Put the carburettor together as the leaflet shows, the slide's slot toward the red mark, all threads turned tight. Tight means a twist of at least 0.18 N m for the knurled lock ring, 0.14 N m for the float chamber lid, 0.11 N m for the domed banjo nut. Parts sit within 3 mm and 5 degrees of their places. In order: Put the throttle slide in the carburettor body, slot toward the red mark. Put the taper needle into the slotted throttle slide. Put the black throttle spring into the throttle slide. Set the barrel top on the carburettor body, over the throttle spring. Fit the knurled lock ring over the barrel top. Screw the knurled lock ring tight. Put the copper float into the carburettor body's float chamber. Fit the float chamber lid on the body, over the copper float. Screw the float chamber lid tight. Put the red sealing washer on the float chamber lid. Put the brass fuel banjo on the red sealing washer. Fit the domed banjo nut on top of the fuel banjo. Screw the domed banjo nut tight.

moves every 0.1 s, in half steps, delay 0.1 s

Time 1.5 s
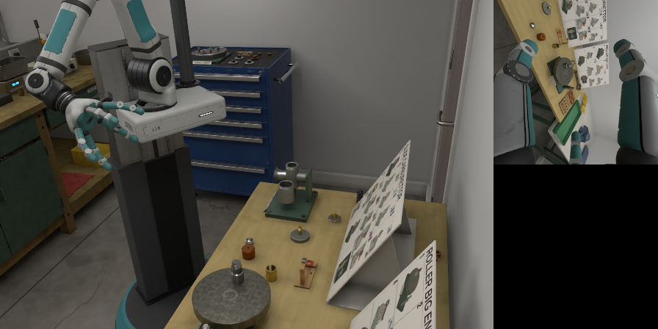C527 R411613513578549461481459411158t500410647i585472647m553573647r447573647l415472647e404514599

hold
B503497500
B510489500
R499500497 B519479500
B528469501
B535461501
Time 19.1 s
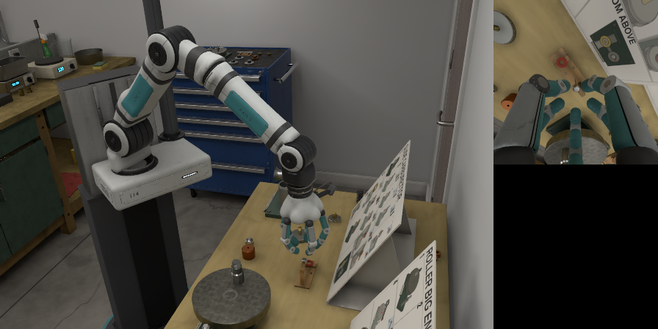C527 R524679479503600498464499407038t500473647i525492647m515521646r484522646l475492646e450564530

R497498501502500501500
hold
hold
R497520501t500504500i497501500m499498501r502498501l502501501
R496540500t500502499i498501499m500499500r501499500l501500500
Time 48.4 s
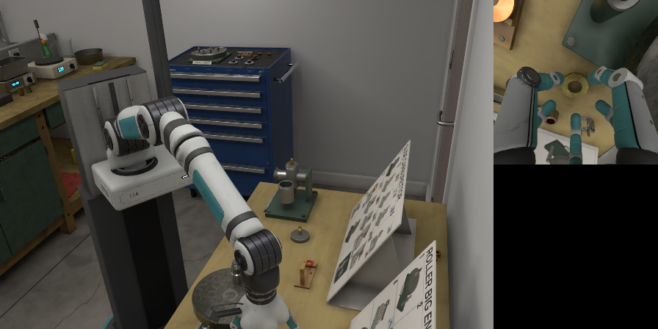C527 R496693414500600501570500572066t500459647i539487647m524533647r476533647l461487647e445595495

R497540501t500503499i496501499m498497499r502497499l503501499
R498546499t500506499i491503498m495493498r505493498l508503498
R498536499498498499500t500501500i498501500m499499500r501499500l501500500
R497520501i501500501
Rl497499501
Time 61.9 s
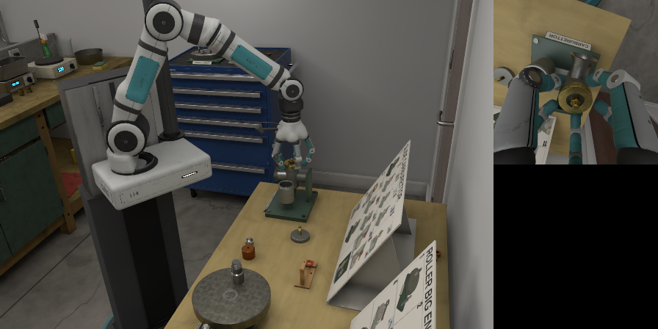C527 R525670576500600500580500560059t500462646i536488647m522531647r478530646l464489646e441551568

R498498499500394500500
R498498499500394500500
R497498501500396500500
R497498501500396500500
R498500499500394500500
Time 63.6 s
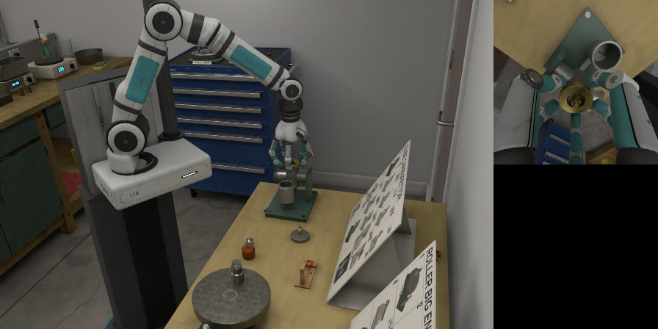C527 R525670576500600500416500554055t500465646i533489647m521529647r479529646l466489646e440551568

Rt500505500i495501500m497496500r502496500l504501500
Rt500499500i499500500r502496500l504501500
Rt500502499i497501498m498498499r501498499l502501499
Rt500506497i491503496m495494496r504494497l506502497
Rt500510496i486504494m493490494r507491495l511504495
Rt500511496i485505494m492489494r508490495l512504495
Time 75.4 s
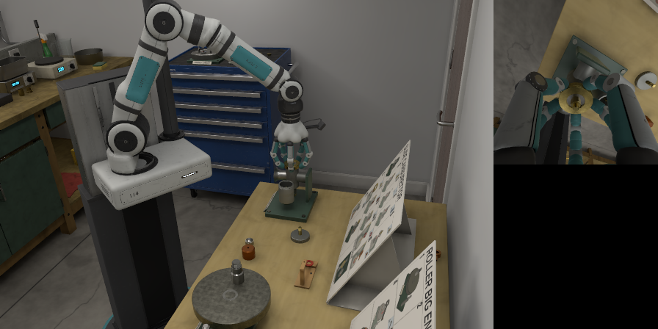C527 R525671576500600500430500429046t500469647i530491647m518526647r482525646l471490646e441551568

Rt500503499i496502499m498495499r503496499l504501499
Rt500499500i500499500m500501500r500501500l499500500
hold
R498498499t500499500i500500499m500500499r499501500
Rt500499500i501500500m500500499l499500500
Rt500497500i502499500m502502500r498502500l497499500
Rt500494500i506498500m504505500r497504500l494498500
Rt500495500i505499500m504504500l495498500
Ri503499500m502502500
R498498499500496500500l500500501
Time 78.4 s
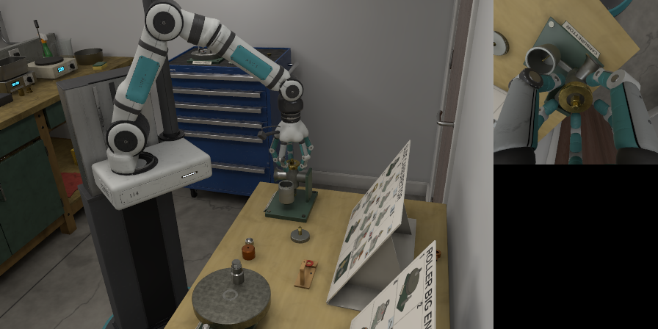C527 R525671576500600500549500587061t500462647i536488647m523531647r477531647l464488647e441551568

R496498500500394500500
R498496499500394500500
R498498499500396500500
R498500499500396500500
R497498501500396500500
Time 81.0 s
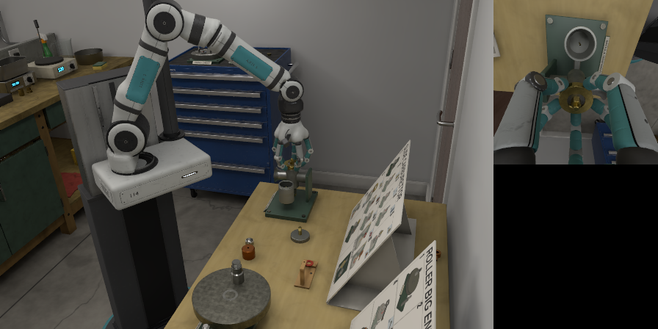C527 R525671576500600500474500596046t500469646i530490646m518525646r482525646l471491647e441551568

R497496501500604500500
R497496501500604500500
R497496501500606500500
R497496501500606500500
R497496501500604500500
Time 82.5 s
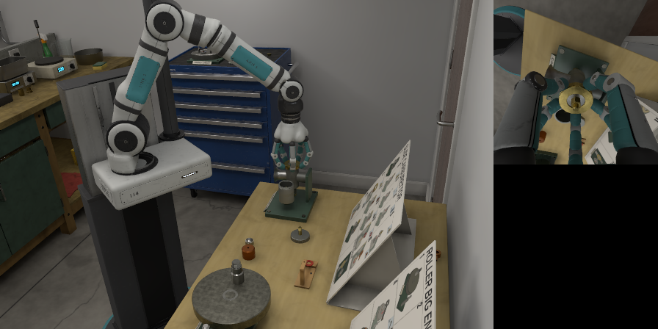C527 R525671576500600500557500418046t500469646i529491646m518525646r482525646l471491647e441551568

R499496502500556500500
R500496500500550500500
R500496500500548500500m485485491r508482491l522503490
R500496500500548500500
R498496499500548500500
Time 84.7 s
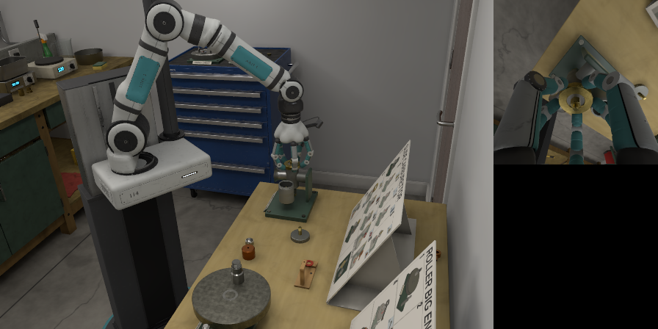C527 R525671576500600500445500416049t500468647i530488647m521525647r482528647l469490647e441551568

Rt500497500i503500500m501503500r497502500l498498500
Rt500494500i506500500m502506500r495504500l494497500
Rr496503500l494498499
Rt500497500m501503500r498501500l496500499
Rl499501500
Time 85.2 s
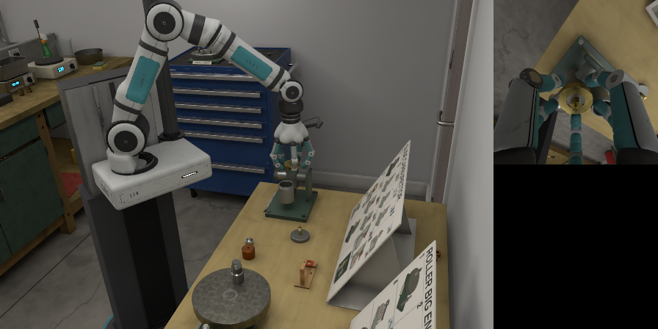C527 R525671576500600500445500417060t500462647i535488647m523530647r478531647l464487647e441551568

Ri501501500l500501500
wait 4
R497478501t500503500i498500500m498498500r501498500l502501500
R496454498501500498500t500502500
R490428488500500491500t500505499i493502498m495494498r504494498l507502498
R482422475498502483500t500502500i499500500m499499500r501499500l501500500
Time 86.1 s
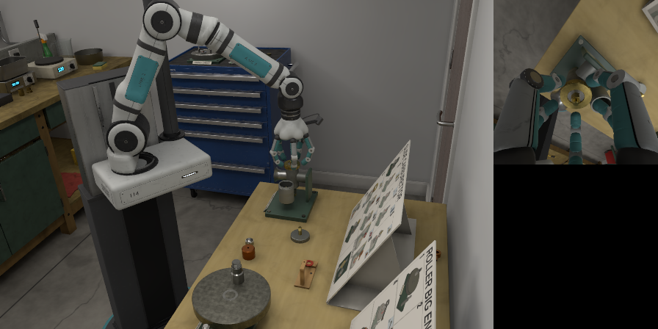C527 R525667576500600500445501417057t500464647i535488647m522529647r478530647l465489647e438550567

R469458455496502469500t500502499i498501499m498498499r502498499l503501499
R459506436496502455500t500507498i492503497m495493497r505493497l508503497
R451532420496502451500t500501500i499500500m499499500r500499500l501500500
R449540412494502454500t500504499i495502499m497495499r503496499l505501499
R445546406493504469500t500496501i504499502m503504502r497504502l496498502
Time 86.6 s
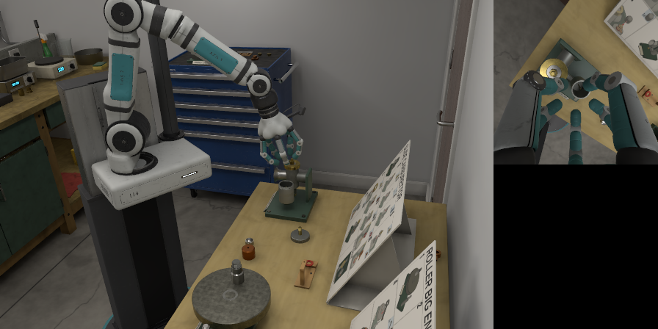C527 R518661562531595498446516418043t500470645i528491644m517523645r483524644l472491644e415543564

R443548401491504486500t500497501
R444548396489504499500
R444548394489506508500
R444548394491506513500
R445550397493506517500
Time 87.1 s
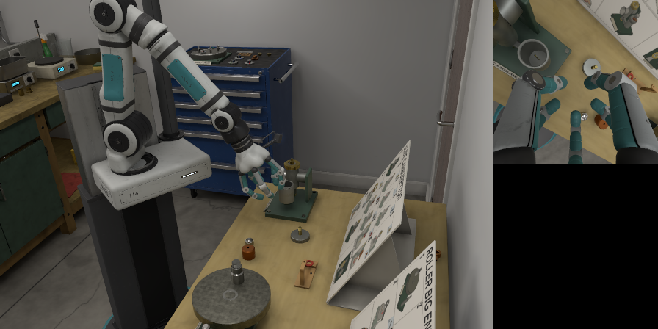C527 R505672539543590491446518418051t500466646i532490646m519527646r480527646l468489646e410543561

R449548399499504524500
R454544406506504532500
R462538422513502540500
R471530438518502543500
R480520456516502535500
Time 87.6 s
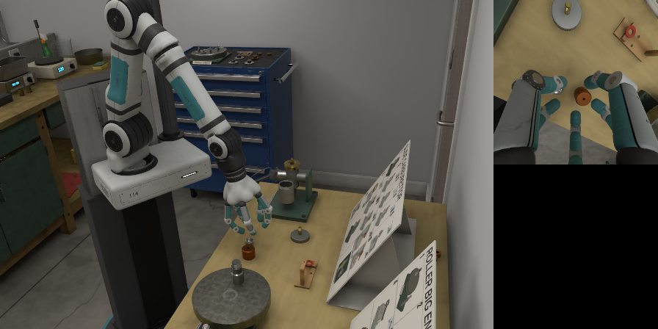C527 R492685513523597489440506420052t500466647i532490646m520527647r480527646l468489646e423546551

R487512473510500523500
R492506489505500512500
hold
R497498501
hold
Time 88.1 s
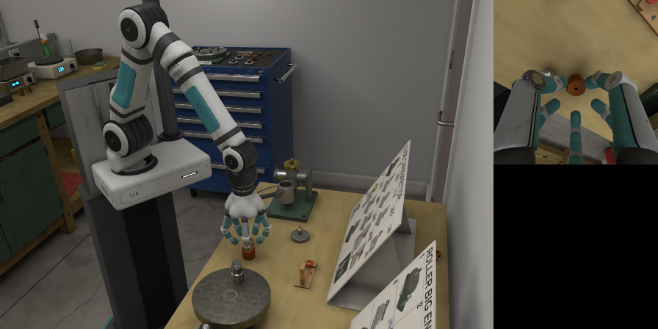C527 R488689505500600500439500421052t500466647i532490646m520527647r480527646l468489646e432550543

R497500501
R498510499
R496522498500498500500
R496530498
R496532500
R497528501500500500500
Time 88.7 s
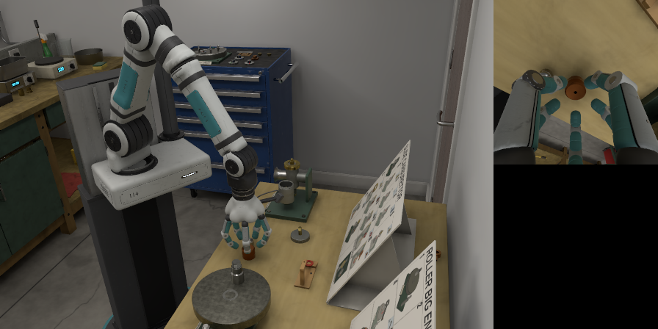C527 R487693505500600500440500420052t500466647i532490646m520527647r480527646l468489646e434552541

R497522501
R497512501
hold
hold
hold
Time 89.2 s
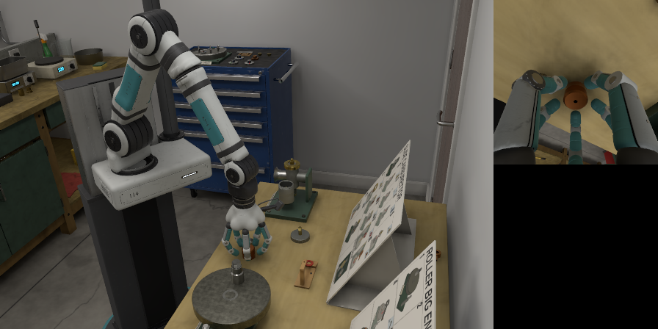C527 R487699505500600500440500420052t500466647i532490646m520527647r480527646l468489646e438554539

Rt500503500i497501500m498497500r502498500l503501500
Rt500507500i494502500m496495500r504495500l506502500
Rt500510500i491503500m494492500r506492500l509503500
Rt500505500i496501500m497496500r503496500l504502500
Rt500505500i496501500m497496500r503496500l504502500
Rt500502499i498501499m498497499r502498499l502501499
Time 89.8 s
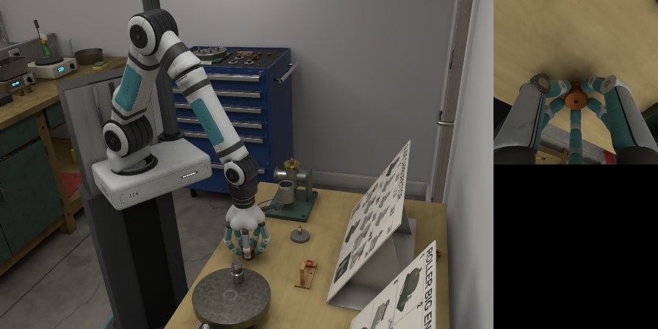C527 R487699505500600500440500420036t500474647i525492646m515521647r484521647l475492647e438554539

Rt500504498i495502498m496495497r503496498l505502498
Rt500503498i496501498m497496497r502497498l504501498
R497490501
R497472501m498496498
R505452512500502500500
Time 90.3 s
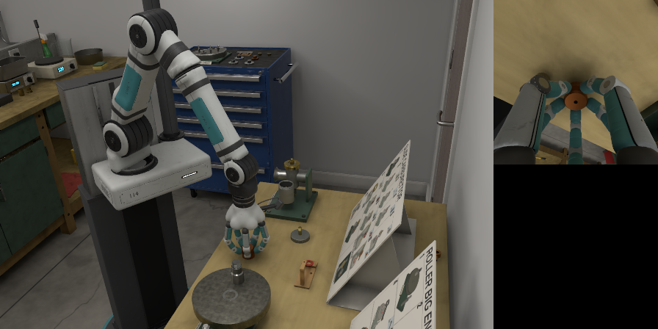C527 R487697505500600500440500420033t500476646i523492646m514520646r485520646l476492646e437553539

R517438532500508500500
R530436556500514500500
R542440576500518500500
R550444587500520500500
R550446589502520501500t500504499i496502499m497495498r503497499l505502498
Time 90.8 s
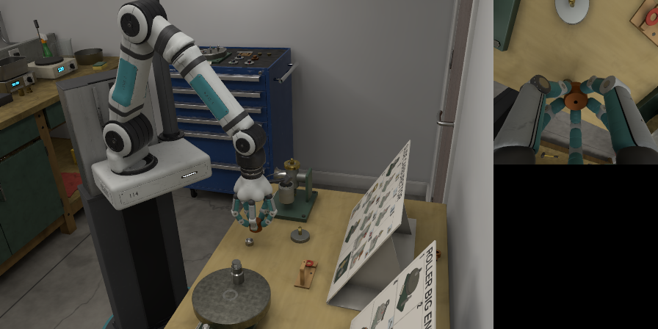C527 R495682518500600499431500427033t500476646i523492646m514520646r486520646l476492646e430548549

R550446589503520499500t500504498i495502498r503496498
R549446588501520498500m496494497l506502497
R549452588501520498500t500504498
R548466586502516501500
R546484580502512501500
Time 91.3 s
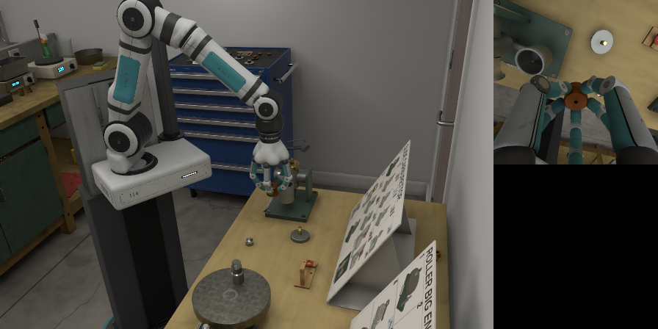C527 R509669542500600499419500441032t500476646i523492646m514520646r486520646l477493645e428546558

R541502573501508498500
R532510560501504498500
R523514543m497495498l504501499
R514510525t500502499i497501498m498496498r501498499l503500499
hold
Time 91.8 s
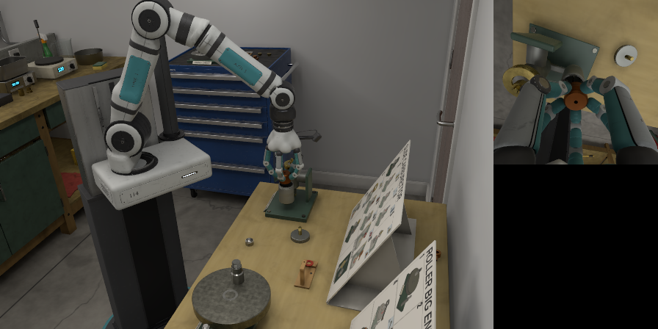C527 R518670558500600500416499445032t500476646i523492646m514520646r486520646l477493646e435549562

R499498502i497501499
Rt500503499
hold
R498504499
R497512501500502500500
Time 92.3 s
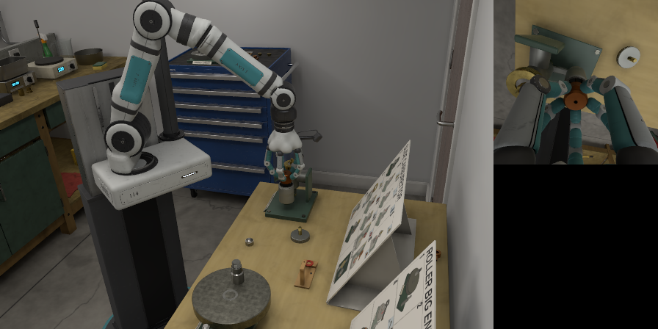C527 R519671559500600500416500445033t500476646i523492646m514520646r486520646l476492646e436549562

R496520500
R496526500
R498524499
hold
hold
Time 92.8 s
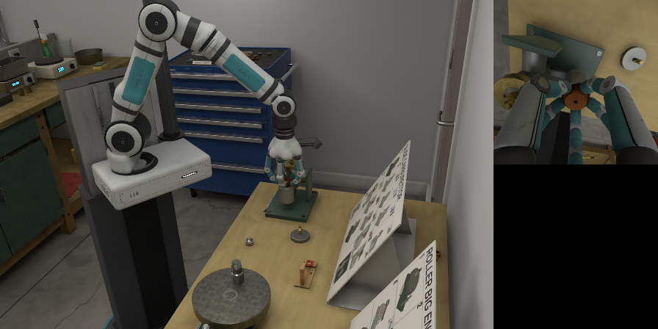C527 R519676559500600500416500446033t500476646i523492646m514520646r486520646l476492646e439550562

hold
R496498500
Rt500502499i498501499m499498499r501499499l502501499
Rt500500499i499500500m500499500r500499500l501500500
Rt500499500i501500500m500501500r500501500l499500500
Rt500499500m501501500r499501500
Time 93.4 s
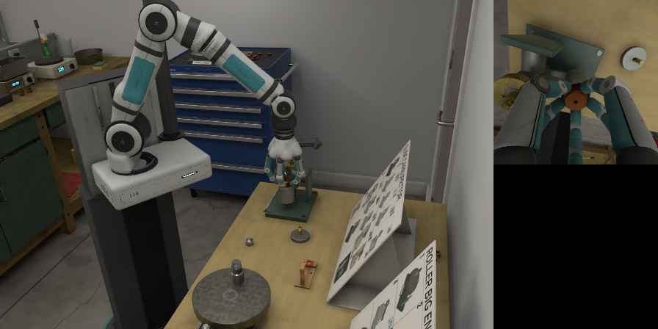C527 R519676559500600500416500446033t500475646i524492646m515520646r485520646l476492646e439550562

Rt500499500i501500500r499501500l499499500
Rt500498500i502499500m501501500r499501500l498499500
Rt500498500i503499500m501502500r499502500l498499500
Rt500497500m501502500r499502500
Rm501502500r499502500l498500500
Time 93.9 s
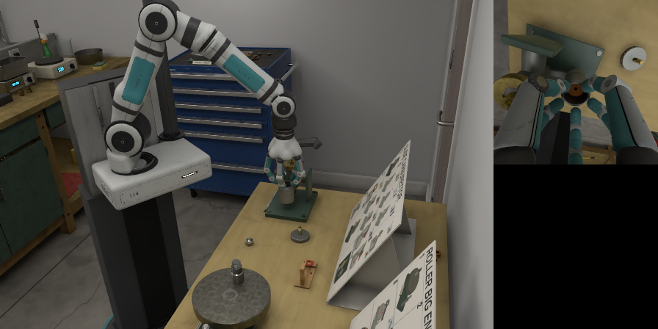C527 R519676559500600500416500446038t500473646i526491646m516522646r484521646l474491646e439550562

Ri501500500
R498488499m501501500
R498470499t500499501r499501501
R497442501500498500500
R498414499501496498500i501500500
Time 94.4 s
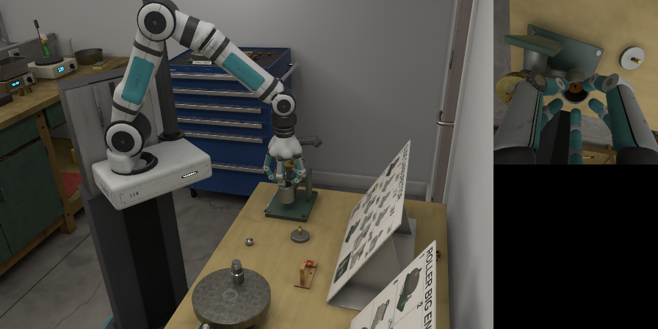C527 R519674559500600500416500446042t500470646i528491646m517524646r483523646l472491646e437550562

R498420495498480490500
R498462487496454482500
R497500485491434477500
R500512482488428476500
R500514482484430474500
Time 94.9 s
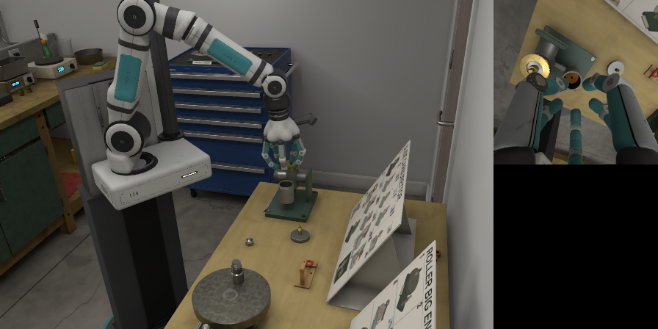C527 R519660557509600499431505428044t500470647i528491646m517524646r482524647l472491646e425545562

R499514481482432475500
R499512481478430477500
R499512481474430480500
R500514482473432483500
R500514482471432491500
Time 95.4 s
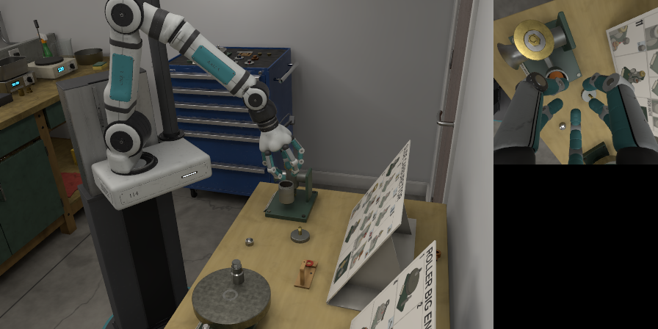C527 R520665552534594496497497400044t500470647i528491646m517524646r482524647l472491646e418544562

R501514480469430499500
R501514480469430504500
R501514480469430507500
R503512481471430508500
R503514481471430508500
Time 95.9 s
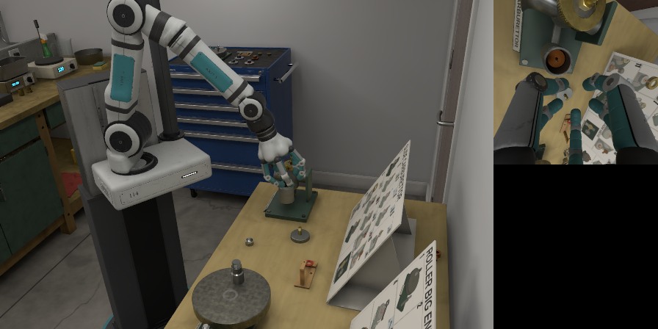C527 R521669547539592495551474418044t500470647i528491646m517524646r482524647l472491646e421544561

R501514480469430507500
R501514480469430507500
R501512480471430508500
R503512481471430508500
R501514480471428508500
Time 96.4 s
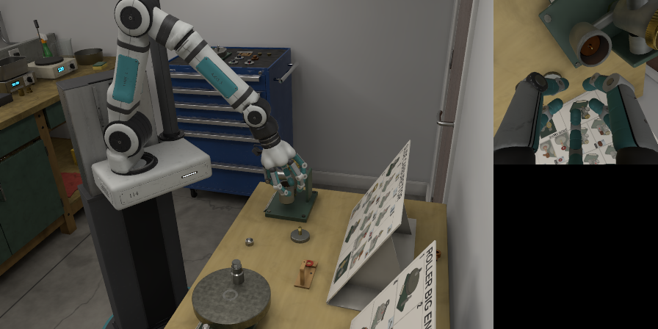C527 R522673541536593494592464482044t500470647i528491646m517524646r482524647l472491646e426546559

R502516479473428509500
R503516477474430511500
R504522471479432518500
R508534459487434529500
R512542452494442537500
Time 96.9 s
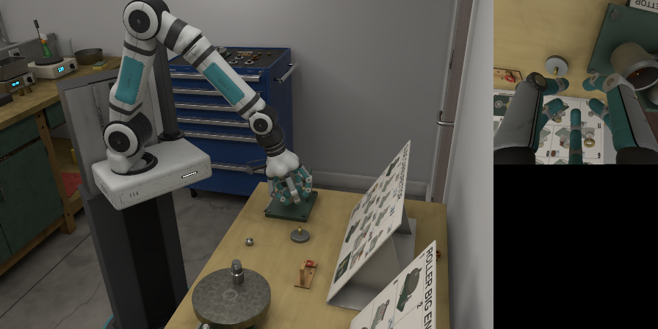C527 R523677536532595493586475544044t500470647i528491646m517524646r482524647l472491646e433548556

R512542450499454538500
R508534459502466530500
R503522472502476522500
R501510485502486513500
R498502495
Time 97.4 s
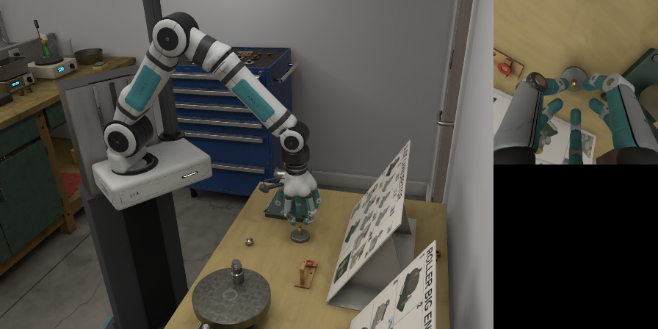C527 R526688524502600500561499579044t500470647i528491646m517524646r482524647l472491646e451559548

hold
hold
hold
Rt500504500i498500501m498498501r502497500l502501501
Rt500506500i496501501m498497501r503496500l504501501
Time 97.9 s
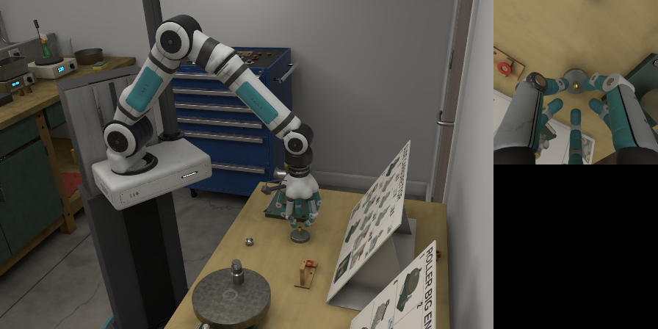C527 R526689523500600500559500581044t500470647i528491646m517524646r482524647l472491646e452560547

Rt500506500i496501500m497496500r503496500l504501500
Rt500505500i494502500m497495500r503496500l506502500
Rt500503499i496501499m498496499r502497499l504501499
Rt500506497i492503496m495493496r505493496l508503496
R497506501t500501500i498501500m499499500r501499500l501500500
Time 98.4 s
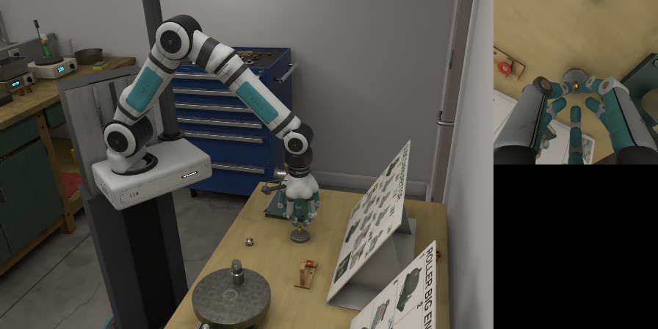C527 R526689523500600500559500580031t500477647i523493647m514519647r486519647l478493647e452560547

R497518501
R497526501
R497530501
R497530501
R498524499
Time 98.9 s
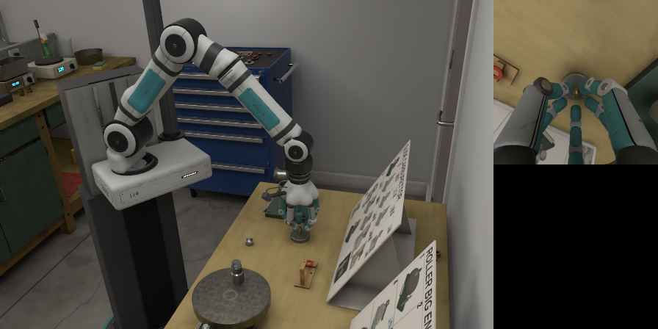C527 R526695524500600500559500580028t500478647i521493647m513518647r487518647l479493647e455562546

R497516501
R497506501
R497500501
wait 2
Rt500504500i496501500m498497500r502497500l503501500
Rt500505500i495501500m497496500r503496500l505502500
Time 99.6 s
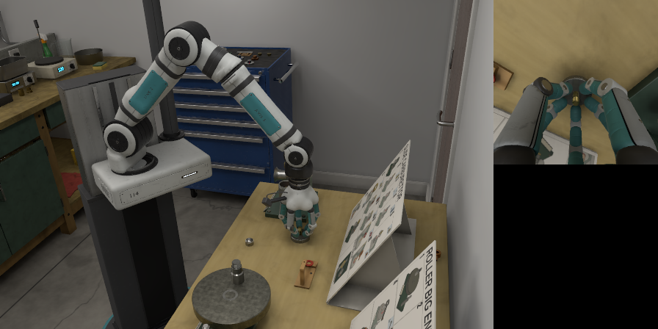C527 R526698523500600500559500580028t500478647i521493647m513518647r487518647l479493647e457564546

Rt500505500i495502500m497495500r503496500
Rt500505500i494502500m496495500r503496500l505502500
Rt500505500i494502500m496495500r503496500l505502500
Rt500505500i494502500m496495500r503495500l505502500
Rt500505499i494502499m496495499r503495499l506502499
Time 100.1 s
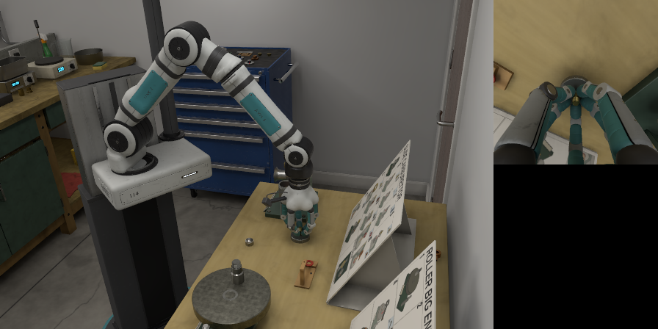C527 R526698523500600500559500580016t500485647i515495647m509513647r490513647l484495647e457564546

Rt500506499i494502499m496495499r504495499l506502499
Rt500501500i496501500m499498499r504495500l506502500
Rt500502498i495501497m497496497r502497498l504501498
Rt500506496i491503494m494492494r505493494l508502494
Rt500509495i487504491m492489492r507491492l511503492
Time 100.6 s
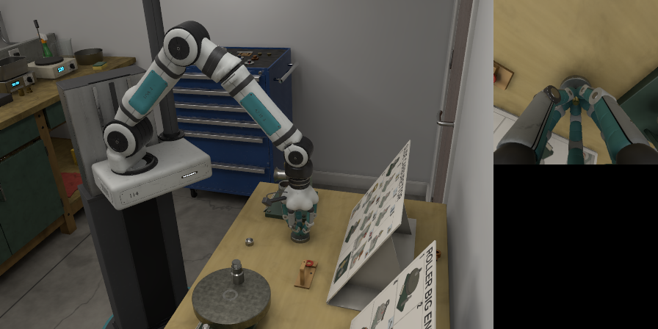C527 R526698523500600500559500580007t500488648i511497649m507510648r493509648l489497648e457564546

R497488501t500507496i490503493m494491494r505493494l509503494
R497468501t500506497i491503494r505493495
R497452505498490499500
R496444512498472499500
R494446520500454500500t500507496i489504494m494491494r506492495l510503494
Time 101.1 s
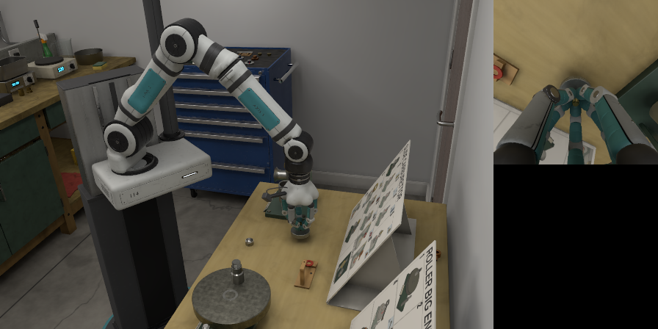C527 R526693524500600500557500582005t500489647i510497647m506509647r493509646l489497647e454561547

R492454525500438500500t500508496i488504493m493490493r507491494l511503493
R491460531500428500500t500509495i487504492m492489492r507490493l512504492
R492462532500424500500
R491464531500426500500
R491464531500426500500l512503493
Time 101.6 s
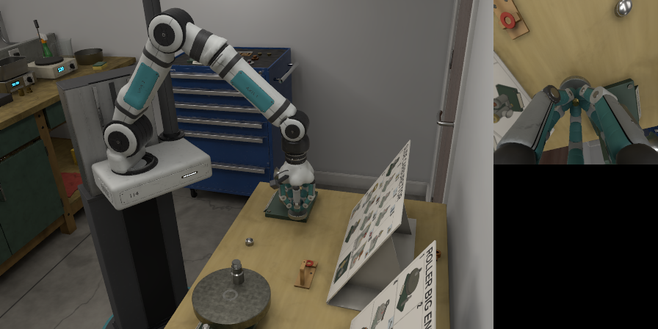C527 R525682530501600499511500599005t500490646i510497647m506509647r494509646l490497646e447555552

R491462531502426501500
R493462530502426501500
R493464530500424500500
R491464531500424500500
R489464535500426500500
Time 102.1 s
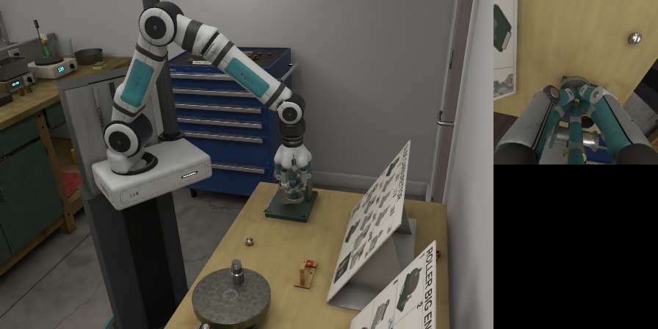C527 R523672539500600500439500579005t500490646i510497647m506509647r493509646l490497646e440551556

R490466537500428500500
R488480548500438500500
R485502564500456500500
R484516566500476500500
R487518552502490501500
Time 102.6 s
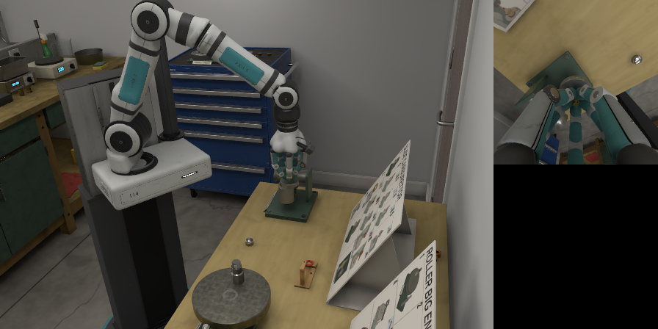C527 R520667551500600500405500532005t500490646i510497647m506509647r493509646l490497646e435549560

R491512529
R494504511
R496498503501500498500
hold
hold
